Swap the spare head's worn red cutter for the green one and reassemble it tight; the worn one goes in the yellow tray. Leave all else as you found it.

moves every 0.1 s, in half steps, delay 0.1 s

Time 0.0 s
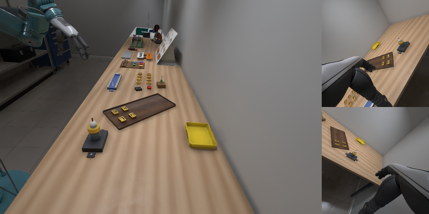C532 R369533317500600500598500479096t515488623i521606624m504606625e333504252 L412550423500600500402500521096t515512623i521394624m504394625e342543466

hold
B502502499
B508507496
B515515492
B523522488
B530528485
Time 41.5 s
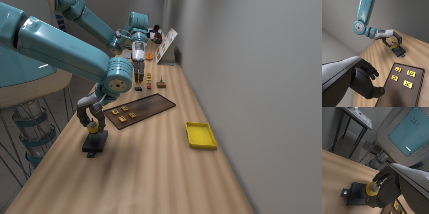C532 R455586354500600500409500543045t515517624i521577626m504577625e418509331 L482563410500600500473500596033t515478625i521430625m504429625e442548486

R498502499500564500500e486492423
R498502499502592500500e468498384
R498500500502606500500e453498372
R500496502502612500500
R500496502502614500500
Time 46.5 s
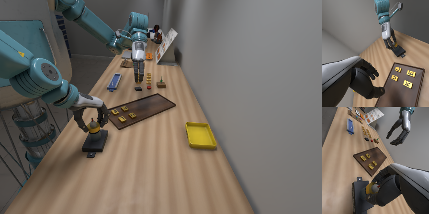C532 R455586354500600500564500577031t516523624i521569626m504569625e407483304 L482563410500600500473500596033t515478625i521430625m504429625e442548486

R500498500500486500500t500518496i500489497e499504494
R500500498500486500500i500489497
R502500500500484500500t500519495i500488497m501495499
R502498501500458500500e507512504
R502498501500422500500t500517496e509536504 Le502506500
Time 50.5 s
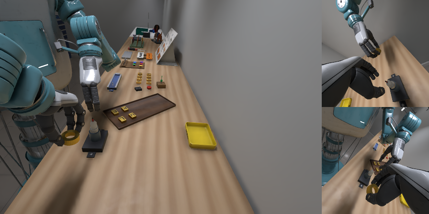C532 R454567322500600500515500599030t516523624i521566625m504570626e390496283 L455567356500600500459500591033t515478625i521430625m504429625e444557441

R499498457500538498500t500507498 L496558493
R499498457500538498500 L498556499t500496500i500503500m500503500
R497500457500538500500t500509498 L500546500t500495499i500502500m500501500
R499500457500536500500t500513498i499494499m501494498e474484486 L500536500t501484496i500509498m500505499
R499500457500536500500t500515497i499493498m501493498 L502526501t500498500i500502500m500503500
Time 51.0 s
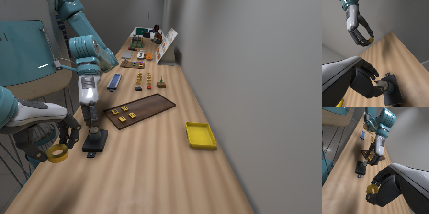C532 R454567310500600500547500588030t516523624i521567625m504570626e381494276 L454581354500600500459500591028t515474624i521432625m504431625e441560443

R500498459500536500500i499492498 L500520502t501491498i500506499m500503499
R498500468500528500500t500513497i500493498 Lt500506502i500498501m500501501
R500500477500520500500t500511498i500495499m500494498 L500504500t500504501
R501500489t500510498
Rt500509498i500496499m500495498
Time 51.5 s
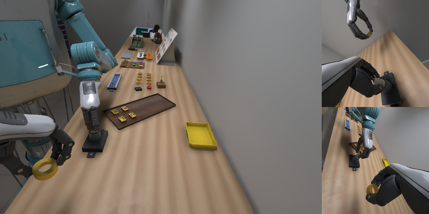C532 R454567302500600501567499574030t516524624i521566625m504570626e375491274 L454584354500600500459500591022t515471624i521434625m504434626e440561444

Rt500509498
Rt500508498i500497499
hold
Rt500510498i499496499 Lt500495500i500505500m500506500
Rt500513497i499494499m500494498
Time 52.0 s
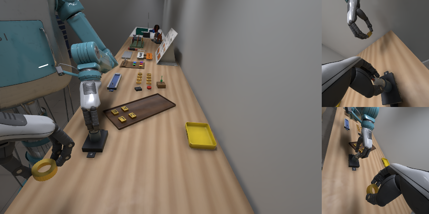C532 R454567302500600500567500574030t516523624i522566625m504570626e375490274 L454584354500600500459500591023t515472624i521434625m504434626e440561444

Rt500514497i499493499 Lt500495500i500505500m500506500
Lt500496500i500505500m500504499
Lt500498499i500502499m500502499
Rt500512497i500494498m501494498 Lt500494498i500504498m500503498
Rt500510498i500495498 Lt501489497i500506498m500504498
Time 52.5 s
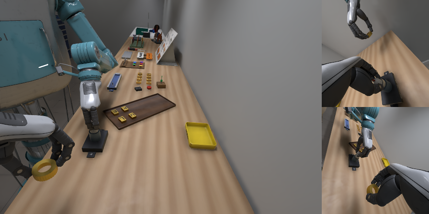C532 R454567302500600500567500574029t516524624i521566626m503570626e375490274 L454584354500600500459500591015t515469624i521439625m504439626e440561444

Ri500496498m501495498 Lt501489497m500505498
Ri499496499 Li499506498
Rt500512497i499495499m500494498 Lt501490497i499508498m500505498
Rt500515497i499493499m500493498
Rt500516496i500492498
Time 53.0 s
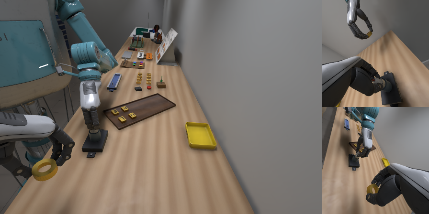C532 R454567302500600500567500574030t516524624i521567625m504570625e375490274 L454584354500600500459500591012t515467624i521440625m504440625e440561444

Rt500515497
Rt500512497i500493498m501493498 L500498500t500493498i500505498m501503499
Ri499494498 L500490500
Rt500511498i499495499m501494498 L500480500
Rt500511498 L500470500
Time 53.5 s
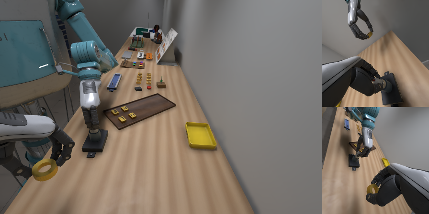C532 R454567302500600500567500574029t515524624i521566625m504570625e375491274 L454583354500600500459500591013t515467624i522440625m504440625e440561444

Rt500512497 L500462500
Rt500511498 L500450500
Ri500495499 L504440501
L526448506
Rt500510498i500496499 L552466509
